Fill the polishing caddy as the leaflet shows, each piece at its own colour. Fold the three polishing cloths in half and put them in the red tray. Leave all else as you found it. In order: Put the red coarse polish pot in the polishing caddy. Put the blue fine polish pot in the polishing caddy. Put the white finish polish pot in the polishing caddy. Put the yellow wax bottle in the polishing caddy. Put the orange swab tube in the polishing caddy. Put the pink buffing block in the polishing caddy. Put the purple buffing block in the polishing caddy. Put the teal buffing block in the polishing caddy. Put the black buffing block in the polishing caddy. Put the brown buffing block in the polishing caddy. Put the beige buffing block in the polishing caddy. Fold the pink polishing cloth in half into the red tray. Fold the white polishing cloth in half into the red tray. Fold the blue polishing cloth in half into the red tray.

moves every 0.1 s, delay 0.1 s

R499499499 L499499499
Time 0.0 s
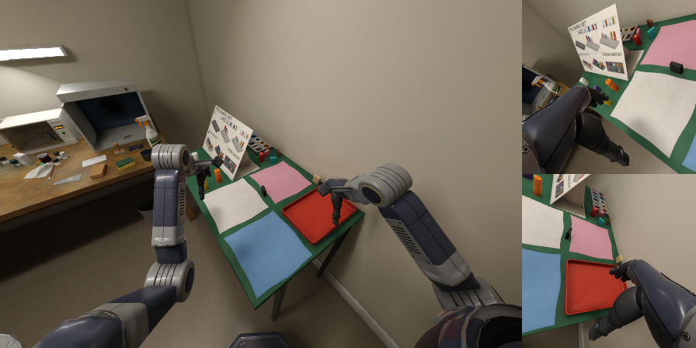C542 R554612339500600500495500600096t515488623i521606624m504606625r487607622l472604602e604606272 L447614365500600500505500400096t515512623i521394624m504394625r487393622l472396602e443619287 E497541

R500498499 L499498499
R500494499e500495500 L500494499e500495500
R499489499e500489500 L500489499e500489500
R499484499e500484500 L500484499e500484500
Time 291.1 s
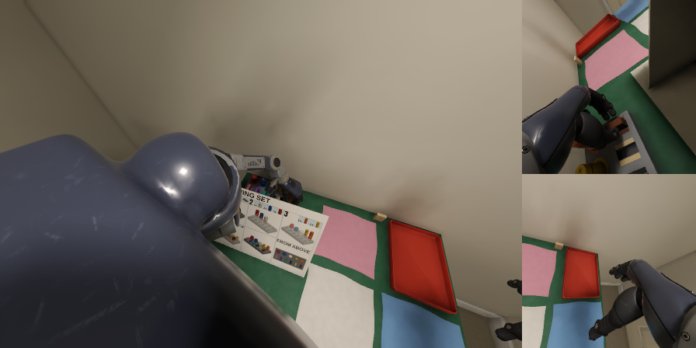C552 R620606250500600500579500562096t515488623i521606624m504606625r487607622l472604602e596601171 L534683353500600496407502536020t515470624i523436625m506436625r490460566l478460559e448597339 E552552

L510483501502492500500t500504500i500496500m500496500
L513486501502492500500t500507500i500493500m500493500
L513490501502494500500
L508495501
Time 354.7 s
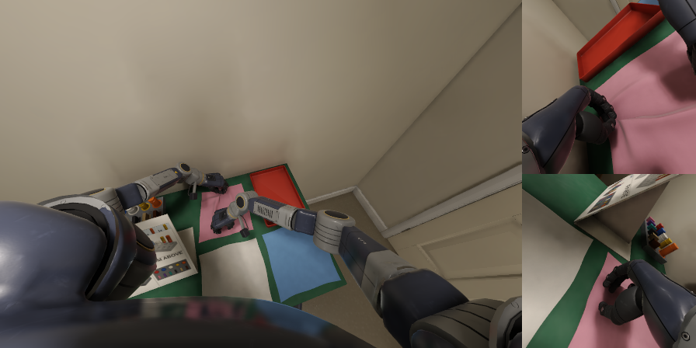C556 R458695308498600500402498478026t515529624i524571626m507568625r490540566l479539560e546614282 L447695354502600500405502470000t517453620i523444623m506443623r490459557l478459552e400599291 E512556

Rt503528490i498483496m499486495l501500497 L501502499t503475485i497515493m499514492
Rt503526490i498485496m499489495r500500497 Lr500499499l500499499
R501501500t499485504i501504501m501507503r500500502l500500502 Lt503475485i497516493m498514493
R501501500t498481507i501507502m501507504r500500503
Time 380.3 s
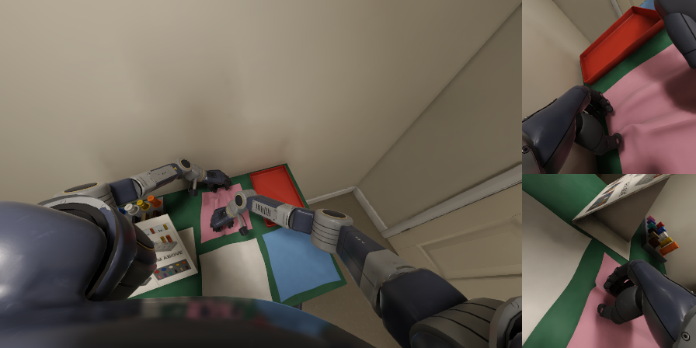C556 R458695309499600499402499478029t515525624i521568625m504568625r488569622l472571610e544613283 L449690355501600500405501469042t515481624i521425625m504425625r488424621l472422609e398595293 E512556

hold
R503503499t498494500
R503504499
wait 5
Rt498494501
R503503500
Rt498495502i500500501
hold
R503503499
Rt498494501
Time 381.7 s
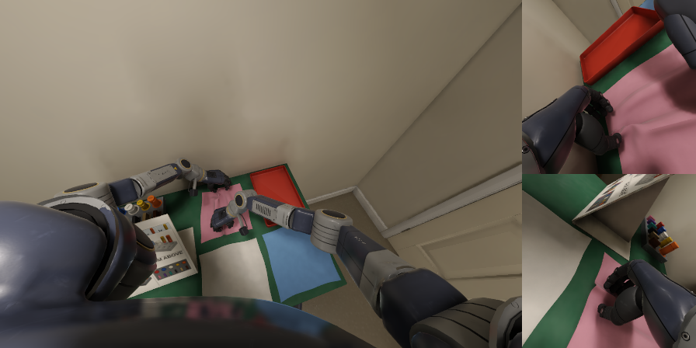C556 R458695309499600499402499478028t515525625i521568626m504568625r488569622l472571610e544613283 L449690355501600500405501469042t515481624i521425625m504425625r488424621l472422609e397595293 E512556

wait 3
Ri500500499
hold
hold
Rt499494500
hold
R503503499
hold
R503503499
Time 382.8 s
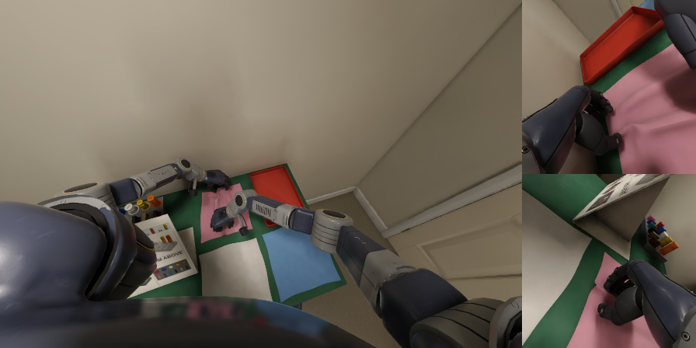C556 R458695309499600499402499478028t515525624i521568625m504568625r488569622l472571610e544613282 L449690355501600500405501469042t515481624i521425625m504425625r488424621l472422609e398595292 E512556

R503504499
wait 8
Rt498493501
hold
hold
R503503499
hold
R503504499
hold
hold
hold
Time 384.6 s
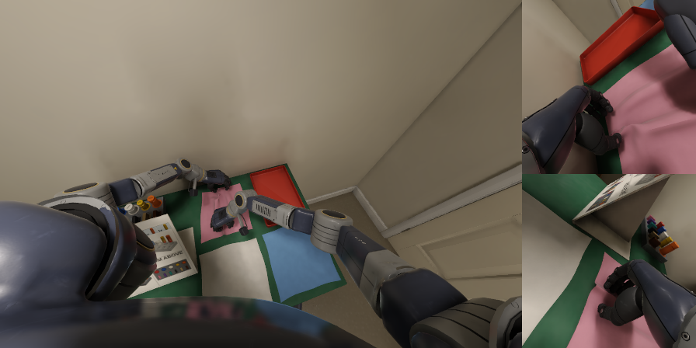C556 R458695309499600499402499478028t515525624i521568625m504568625r488569622l472571610e544613282 L449690355501600500405501470042t515481624i521425625m504425625r488424621l472422609e397595293 E512556

hold
hold
Rt498494502
R503503499
hold
R503504499
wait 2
R503504499t498494500
hold
R503503499
R503503499
hold
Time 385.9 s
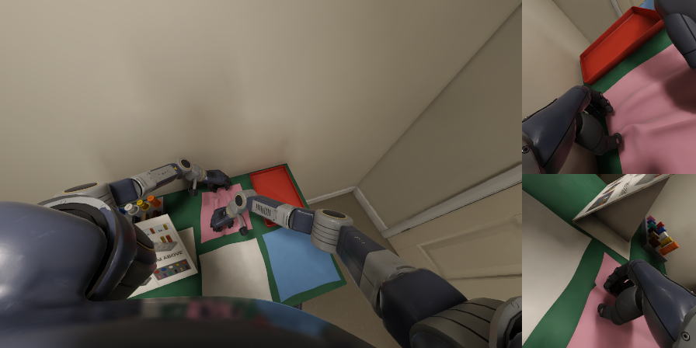C556 R458695309499600499402499478028t515525624i521568625m504568625r488569622l472571610e544613282 L449690355501600500405501469042t515481624i521425625m504425625r488424621l472422609e398595292 E512556

hold
R503504499
hold
hold
R503503499
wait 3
R503504499
hold
hold
R503503499
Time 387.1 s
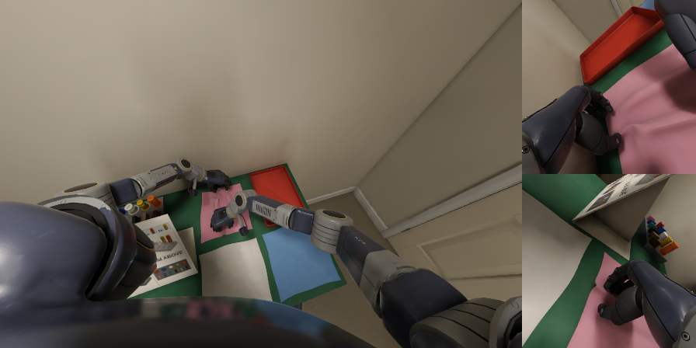C556 R458695309499600499402499478028t515525624i521568625m504568625r488569622l472571610e544613282 L449690355501600500405501469042t515481624i521425625m504425625r488424621l472422609e398595292 E512556

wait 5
R502504499
hold
hold
R503503499t499494500
hold
hold
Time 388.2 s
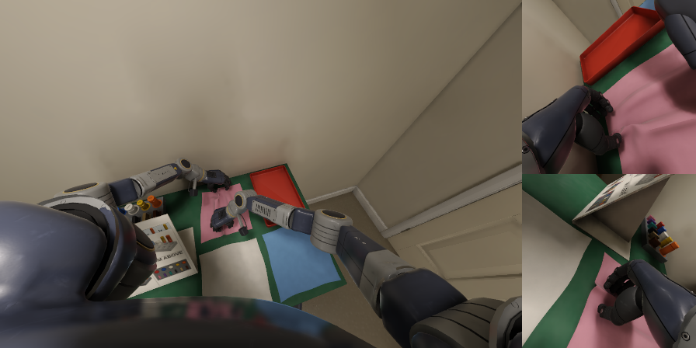C556 R458695309499600499402499478028t515525624i521568625m504568625r488569622l472571610e544613282 L449690355501600500405501469042t515481624i521425625m504425625r488424621l472422609e397595293 E512556

hold
R503503499t499495501
hold
Rm499500500
Rt499496502i500500501
hold
R503504499
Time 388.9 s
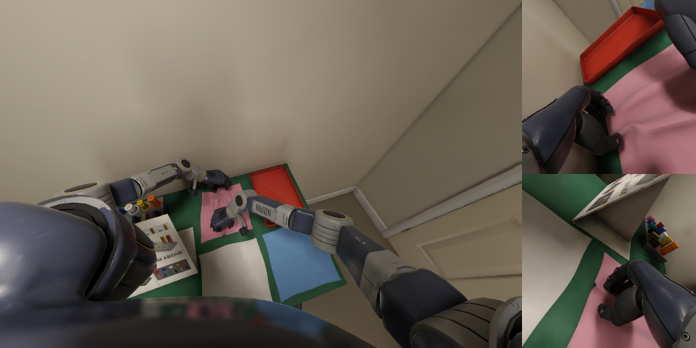C556 R458695309499600499402499478028t515525625i521568626m503568625r488569622l472571610e544613282 L449690355501600500405501469042t515481624i521425625m504425625r488424621l472422609e397595293 E512556

R503504499
Ri500501500
R503503499
Rm501500500
Rt499495500
hold
R502503499t499494500i499500499
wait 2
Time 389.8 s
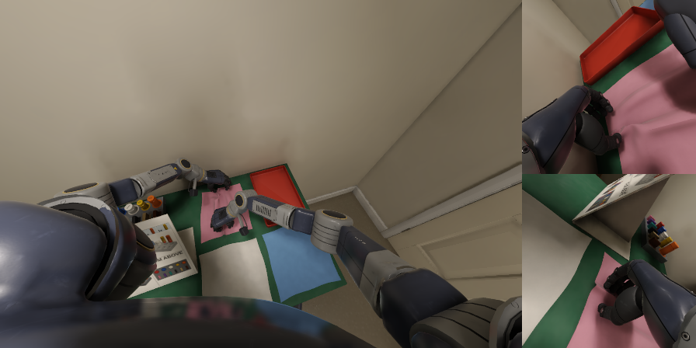C556 R458695309499600499402499478028t515525624i520568625m504568625r488569622l472571610e544613282 L449690355501600500405501469042t515481624i521425625m504425625r488424621l472422609e397595292 E512556

hold
R503503499i501500500
hold
Rt499495501
hold
hold
hold
hold
hold
hold
Rt499495501
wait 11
Rt499496502
hold
hold
hold
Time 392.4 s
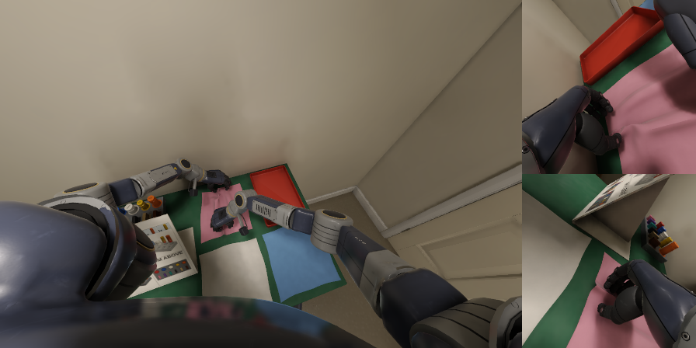C556 R458695309499600499402499478028t515526625i521568625m504568625r488569622l472571610e544613282 L449690355501600500405501469042t515481624i521425625m504425625r488424621l472422609e397595292 E512556

hold
Rt498495500
hold
hold
R502503499
hold
hold
Rt498495500
hold
R503504499
Rt498495501
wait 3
R502503499
hold
hold
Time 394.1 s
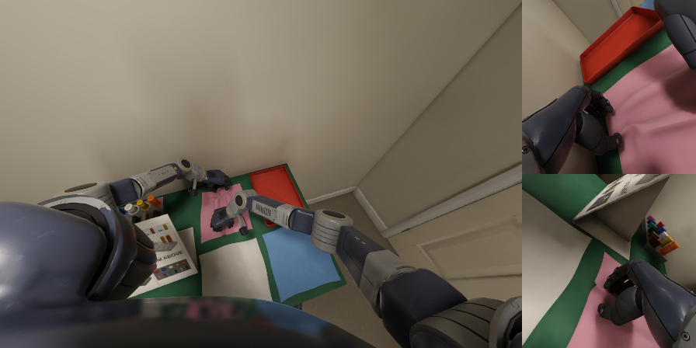C556 R458695309499600499402499478028t515525624i521568625m504568625r488569622l472571610e544613282 L449690355501600500405501469042t515481624i521425625m504425625r488424621l472422609e397595293 E512556

R503503499
hold
hold
hold
hold
hold
hold
hold
R503504499
hold
hold
R502503499
hold
hold
R503503499
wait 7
R503504499
hold
hold
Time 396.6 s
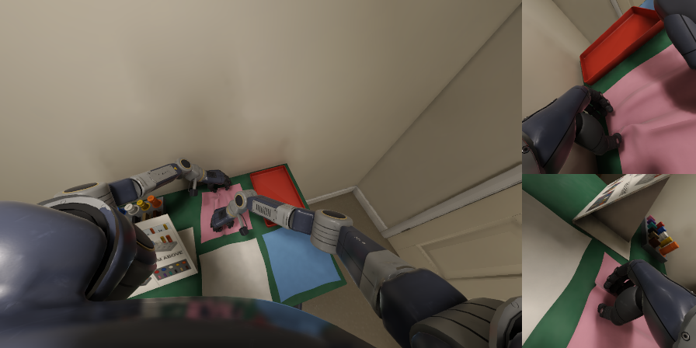C556 R458695309499600499402499478028t515525624i521568625m504568625r488569622l472571610e544613282 L449690355501600500405501469042t515481624i521425625m504425625r488424621l472422609e397595293 E512556

R502503499
hold
hold
R503503499t498496501
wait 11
Rt498495500
hold
hold
hold
Rt498495501
hold
hold
hold
hold
hold
hold
hold
hold
hold
Rt499495501
hold
hold
hold
hold
hold
hold
hold
hold
hold
hold
Rt499496501
hold
hold
hold
hold
hold
hold
hold
R502502499
hold
R502503499
Rt499496501
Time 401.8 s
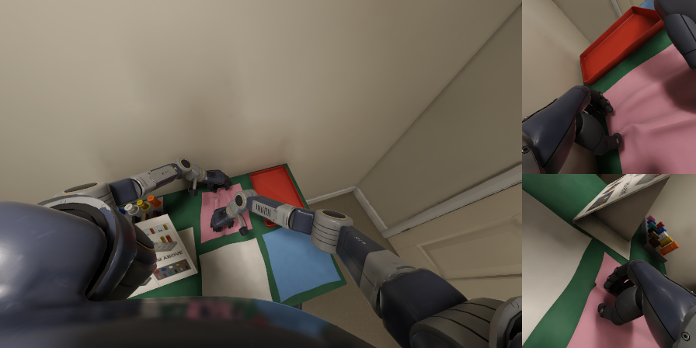C556 R458695309499600499402499478028t515525624i521568625m504568625r488569622l472571610e544613282 L449690355501600500405501469042t515481624i521425625m504425625r488424621l472422609e397595292 E512556

hold
hold
hold
R503502499
hold
R502503499t498495501
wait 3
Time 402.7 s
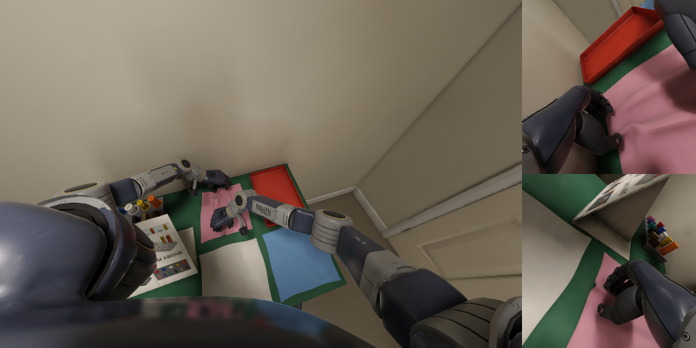C556 R458695309499600499402499478028t515525625i521568625m504568625r488569622l472571610e544613282 L449690355501600500405501469042t515481624i521425625m504425625r488424621l472422609e397595293 E512556

R503503499
hold
hold
hold
hold
hold
hold
Rt498494500
hold
hold
hold
hold
hold
hold
R502503499
hold
hold
Rt499495501
hold
hold
hold
R503503499t499496501
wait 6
R503502499
hold
R502503499
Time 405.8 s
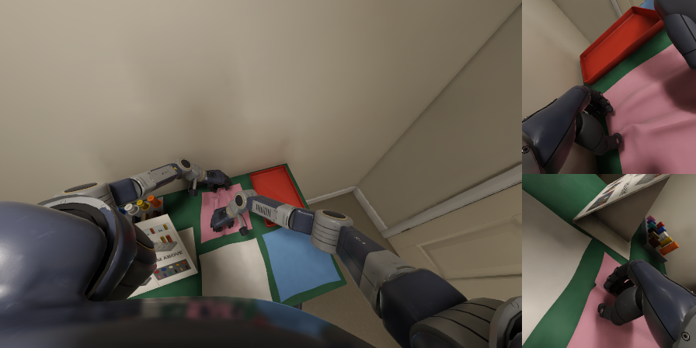C556 R458695309499600499402499478028t515526624i521568625m504568625r488569622l472571610e544613282 L449690355501600500405501469042t515481624i521425625m504425625r488424621l472422609e397595292 E512556

hold
Rt498495501
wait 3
R503502499
hold
hold
R502503499
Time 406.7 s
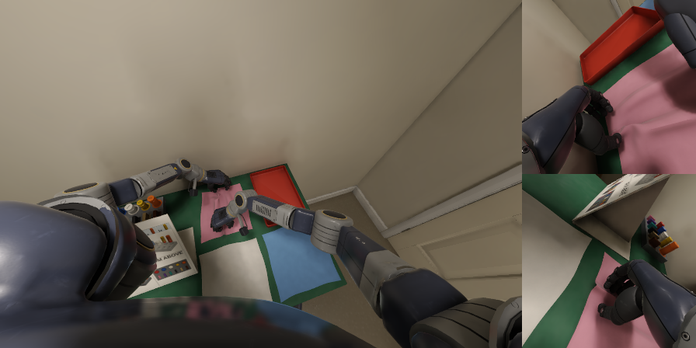C556 R458695309499600499402499478028t515525624i521568625m504568625r488569622l472571610e544613282 L449690355501600500405501469042t515481624i521425625m504425625r488424621l472422609e397595292 E512556

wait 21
Rt499496500
hold
hold
hold
Rt499496501
hold
R503503499
hold
hold
hold
hold
hold
hold
hold
hold
hold
hold
hold
hold
hold
hold
hold
hold
hold
Rt499495502
hold
R502504499
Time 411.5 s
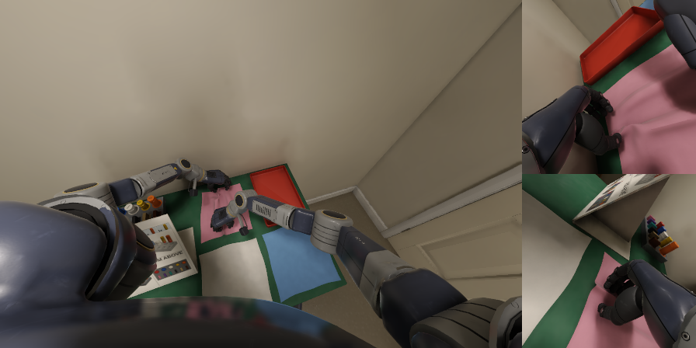C556 R458695309499600499402499478028t515526625i521568625m504568625r488569622l472571610e544613282 L449690355501600500405501469042t515481624i521425625m504425625r488424621l472422609e397595292 E512556

hold
R503504499
R503503499t498495500
hold
hold
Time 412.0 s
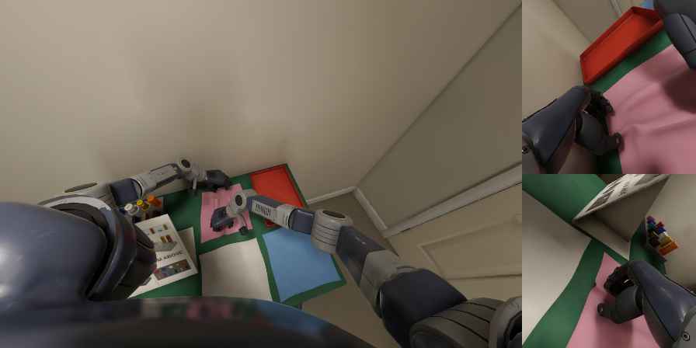C556 R458695309499600499402499478028t516525625i521568625m504568625r488569622l472571610e544613282 L449690355501600500405501470042t515481624i521425625m504425625r488424621l472422609e398595292 E512556

hold
hold
R503503499
Rt497495500
hold
hold
R502503499
hold
Rt498495501
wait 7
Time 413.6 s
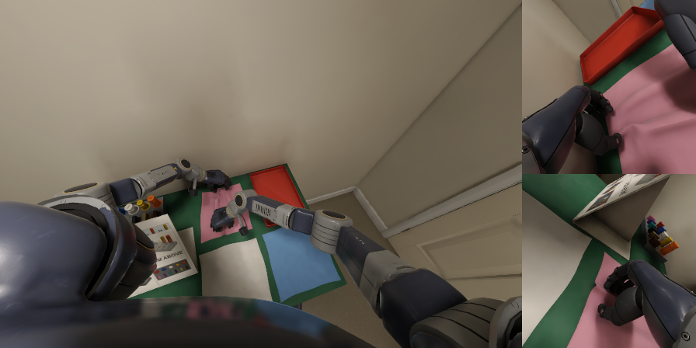C556 R458695309499600499402499478028t515525624i521568625m504568625r488569622l472571610e544613282 L449690355501600500405501469042t515481624i521425625m504425625r488424621l472422609e397595293 E512556

R503502499
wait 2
Rt498496501
hold
R502503499
Rt499495501
hold
R503502500
hold
R502502499
hold
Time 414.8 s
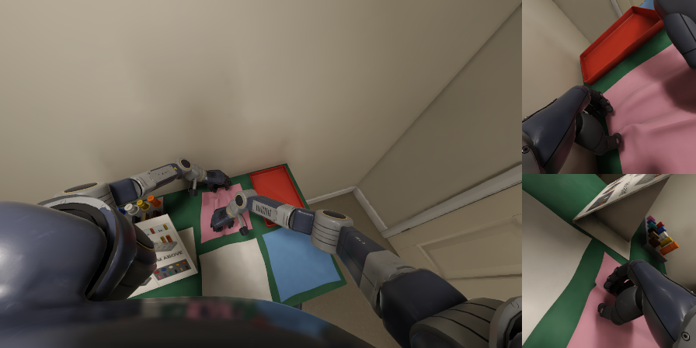C556 R458695309499600499402499478028t515526624i521568625m504568625r488569622l472571610e544613282 L449690355501600500405501469042t515481624i521425625m504425625r488424621l472422609e397595292 E512556

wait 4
R503503499
hold
hold
hold
R502502499
hold
hold
Rt499495501
hold
hold
R503503499
hold
hold
R503502499
hold
hold
R502503499t500494500
hold
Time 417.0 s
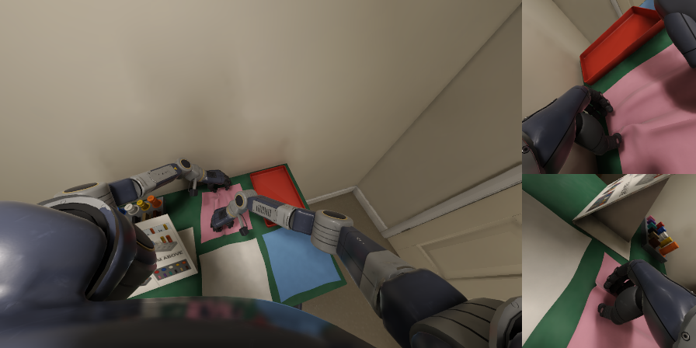C556 R458695309499600499402499478028t515526625i521568625m504568625r488569622l472571610e544613282 L449690355501600500405501469042t515481624i521425625m504425625r488424621l472422609e398595292 E512556

hold
R503502499
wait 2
R502502499
R502503499
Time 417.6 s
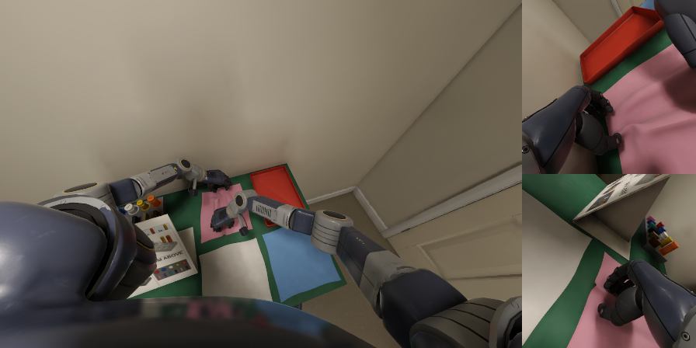C556 R458695309499600499402499478028t515525624i521568625m504568625r488569622l472571610e544613282 L449690355501600500405501469042t515481624i521425625m504425625r488424621l472422609e398595292 E512556

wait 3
Rt499496501
hold
hold
R503502499
hold
hold
R502503499
hold
hold
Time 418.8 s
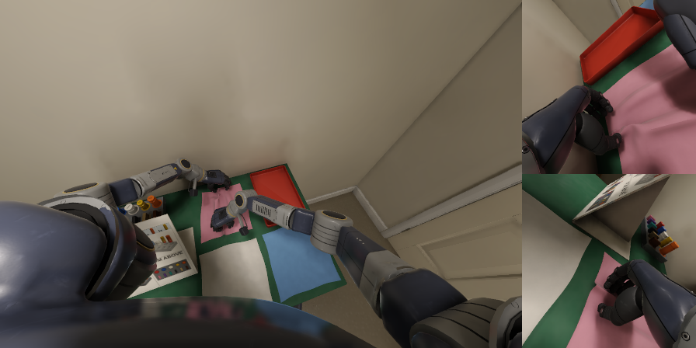C556 R458695309499600499402499478028t515525624i521568625m504568625r488569622l472571610e544613282 L449690355501600500405501470042t515481624i521425625m504425625r488424621l472422609e397595292 E512556

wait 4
Rt498496501
Rt498496502
hold
hold
hold
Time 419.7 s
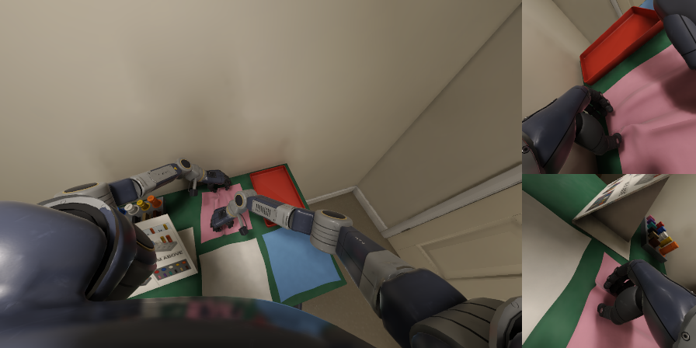C556 R458695310499600499402499478028t516526625i521568625m504568625r488569622l472571610e544613282 L449690355501600500405501469042t515481624i521425625m504425625r488424621l472422609e397595293 E512556

Rt497496500
R503503499
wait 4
Rt498495500
R502503499
hold
hold
hold
R503503499
hold
hold
Rt498495501
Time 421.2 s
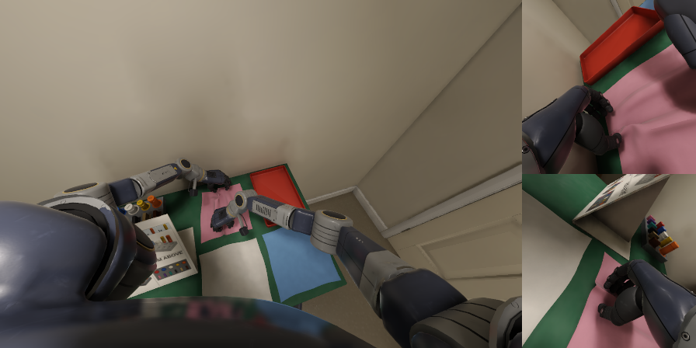C556 R458695309499600499402499478028t515525624i521568625m504568625r488569622l472571610e544613282 L449690355501600500405501469042t515481624i521425625m504425625r488424621l472422609e397595292 E512556

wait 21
Rt499493501i500501500m500501500r500501500l500501500
R502502499t499500501i500498500m500496500r500496500l500496500
Rt500503500i500497500
hold
R502502499i500501500m499500500r500496500l501497500
Rt501515496i499494499m500497499r500496500l501497500
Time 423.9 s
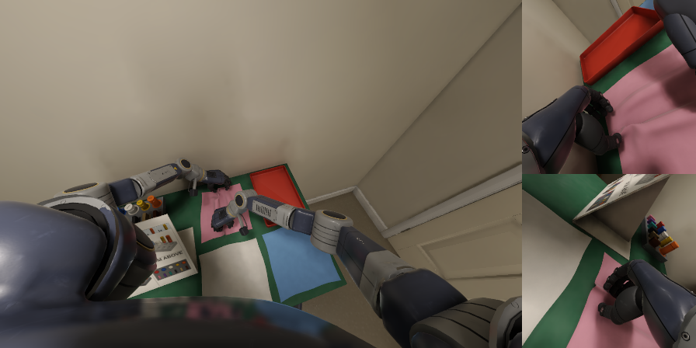C556 R458695309499600499402499478023t515527624i521566625m504565625r488565622l472566610e544613282 L449690355501600500405501469042t515481624i521425625m504425625r488424621l472422609e397595292 E512556

Rt503528490i499487496m500493497
Rt504534486i499484495m500491497
Rt502521491m500493498r500498500l500498500
Rt501507498i500494499m500498500r500498500l500497500
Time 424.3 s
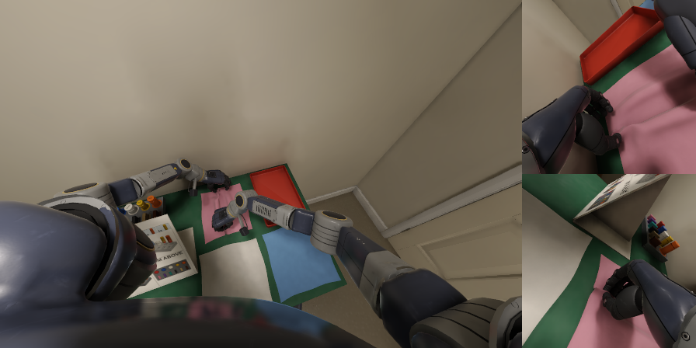C556 R459695309499600499402499478000t517546619i520559623m504558623r488561622l473564610e544614282 L449690355501600500405501469042t515481624i521425625m504425625r488424621l472422609e397595292 E512556

Rt500502500i500496500m500500501r500497500l500496500
Rt500498501i500497500r500497500
Rt499496502i500499500m500500501r500497500l500497500
Rt499495502
Rt499494503i500501501m500501501
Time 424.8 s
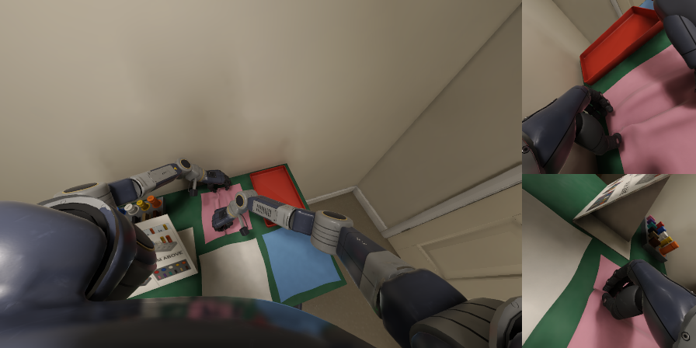C556 R458695309499600499402498478000t516543621i520559624m504558624r488557622l473559610e544614282 L449690355501600500405501470042t515481624i521425625m504425625r488424621l472422609e397595292 E512556

Rt499495502r500499500
Rt500496502l500499500
Rr500498500
Rt500497501m500500501l500499500
Rl500499500
hold
Rl500499500
R502500499t500496501l500500499
R502497499t500494501i501503500m500504500r500505500l500504500
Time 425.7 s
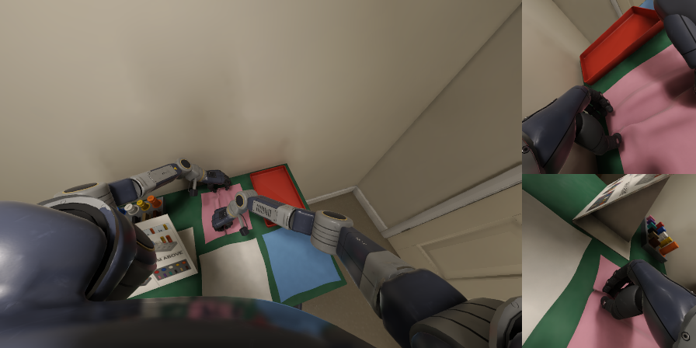C556 R458695309499600499402498478004t515539623i520559625m504558625r488555622l472557610e544614282 L449690355501600500405501469042t515481624i521425625m504425625r488424621l472422609e397595292 E512556

R502495499501500499500t500491501i501505500m500506500r500509500l499509500
R500495499t500492501i500505501m500507500r500509500l500508500
R500495499t500492500i500507500m500507500r500510500l500508500
R502496499i500505500m500505500l501507500
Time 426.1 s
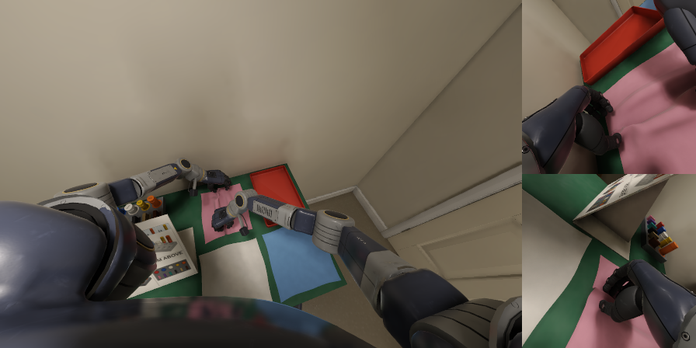C556 R459694309500600500402500478018t515531624i521563625m504563625r488562622l472564609e545613282 L449690355501600500405501470042t515481624i521425625m504425625r488424621l472422609e397595292 E512556

R504497499t500493500i500506500m500506500r500507500l500509500
R506498499t500494500i500505500m500505500r500506500l500507500
R505499500t500495500i500505500m500505500r500505500l500506500
R503501499i500503500
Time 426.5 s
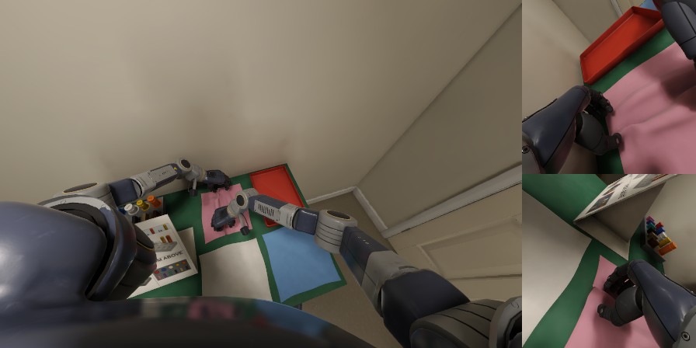C556 R460693309500600500402500478032t515523624i521570625m504570625r488571622l472573609e547614282 L449690355501600500405501469042t515481624i521425625m504425625r488424621l472422609e397595292 E512556

R501502499
hold
hold
R501499499
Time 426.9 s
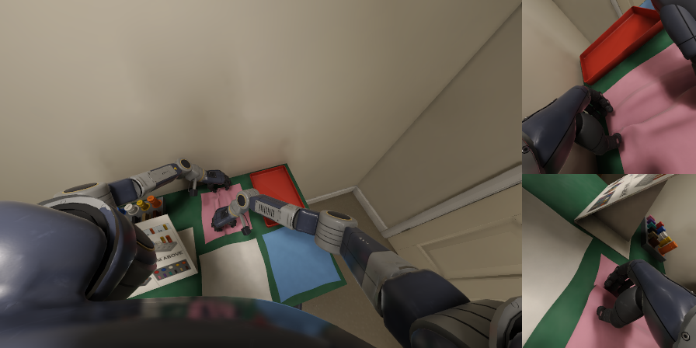C556 R460693309500600500402500478038t515521624i521573625m504573625r488574622l472576609e547614282 L449690355501600500405501469042t515481624i521425625m504425625r488424621l472422609e397595292 E512556

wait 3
R501501499
R501504499
R501504498
R500503498
